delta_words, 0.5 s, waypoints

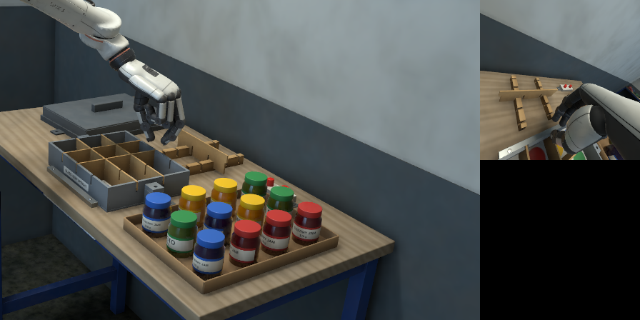R -133 592 1567, 8 100 -2, 99 -8 -15, 17, tips 21 47 176, 34 85 178, 9 86 178, -14 57 94, -30 56 84. Base. Camera 690, 4 38 93, 99 -12 0

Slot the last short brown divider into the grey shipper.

R right 75 down 1 away 63 tipaway 1 ccw 34 close 1t500500500i500500500m500500500r500500500l500500500 B500500500
